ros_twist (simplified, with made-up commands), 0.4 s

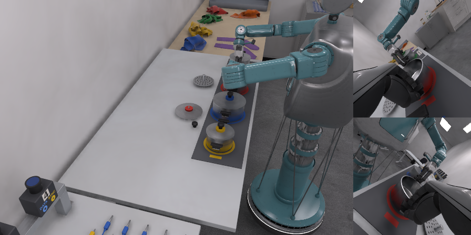R 487 -171 933, -4 17 -98, -29 94 17, 11, tips 14 33 124, 20 59 125, 3 60 125. L 424 17 932, 7 -17 -98, -33 93 -18, 11, tips 15 -33 124, 21 -59 125, 4 -60 125. Base. Camera -59 1418 1796, 42 -68 -60, -85 -52 0

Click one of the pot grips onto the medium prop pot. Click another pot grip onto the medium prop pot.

right_twist: {linear: {x: 0.000, y: 0.000, z: -0.013}, angular: {x: 0.00, y: 0.00, z: 0.00}}
right_gripper: {position: 0.001}
right_thumb: {thumb_x: 0.000, thumb_y: 0.000, thumb_z: 0.000}
right_index: {index_x: 0.000, index_y: 0.000, index_z: 0.000}
right_middle: {middle_x: 0.000, middle_y: 0.000, middle_z: 0.000}
left_twist: {linear: {x: -0.001, y: 0.001, z: 0.014}, angular: {x: 0.00, y: 0.00, z: 0.00}}
left_gripper: {position: 0.001}
left_thumb: {thumb_x: 0.000, thumb_y: 0.000, thumb_z: 0.000}
left_index: {index_x: 0.000, index_y: 0.000, index_z: 0.000}
left_middle: {middle_x: 0.000, middle_y: 0.000, middle_z: 0.000}
cmd_vel: {linear: {x: 0.000, y: -0.001}, angular: {z: -0.001}}
